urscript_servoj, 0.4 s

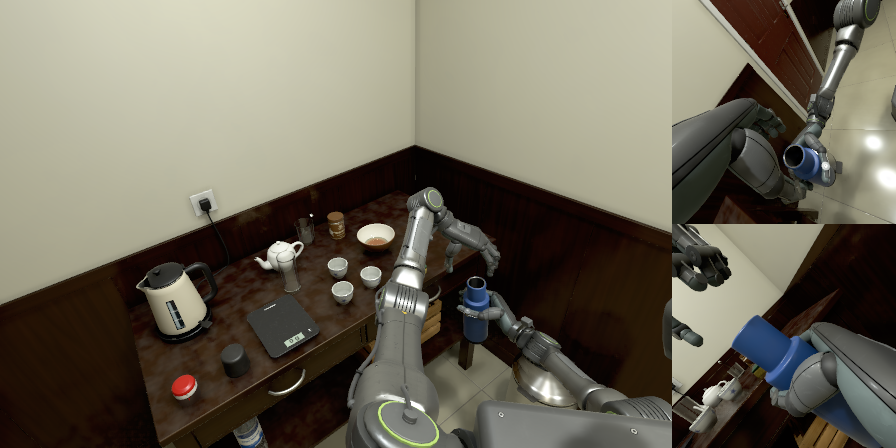R joints 42 -7 31 123 -33 -48, 805 108 16, 18 98 -7, 98 -17 13, 33, tips 18 30 146, 25 85 148, 5 77 146, -15 83 145, -33 93 129. L joints 63 13 51 59 -101 -75, 782 103 171, 5 -9 -100, 11 99 -8, 92, tips 18 -1 148, 25 -111 149, 5 -111 149, -15 -112 144, -33 -112 128. Torso joints 726. Camera -99 237 904, 81 23 -54, 20 -97 -11
servoj([0.7293, -0.1292, 0.5482, 2.1519, -0.5759, -0.8349]) # right
rq_move(182) # right
set_thumb([0.018, 0.030, 0.146]) # right
set_index([0.025, 0.085, 0.148]) # right
set_middle([0.005, 0.077, 0.146]) # right
set_ring([-0.015, 0.083, 0.145]) # right
set_little([-0.033, 0.093, 0.129]) # right
servoj([1.1041, 0.2222, 0.8837, 1.0218, -1.7616, -1.3017]) # left
rq_move(49) # left
set_thumb([0.018, -0.001, 0.148]) # left
set_index([0.025, -0.111, 0.149]) # left
set_middle([0.005, -0.111, 0.149]) # left
set_ring([-0.015, -0.112, 0.144]) # left
set_little([-0.033, -0.112, 0.128]) # left
set_torso([0.726])

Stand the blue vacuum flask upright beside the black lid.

servoj([0.7282, -0.1290, 0.5537, 2.1416, -0.5722, -0.8278]) # right
rq_move(216) # right
set_thumb([0.019, 0.056, 0.140]) # right
set_index([0.025, 0.071, 0.146]) # right
set_ring([-0.015, 0.084, 0.145]) # right
set_little([-0.032, 0.088, 0.129]) # right
servoj([1.1768, 0.1953, 0.7417, 1.0071, -1.7424, -1.3987]) # left
set_thumb([0.018, 0.000, 0.148]) # left
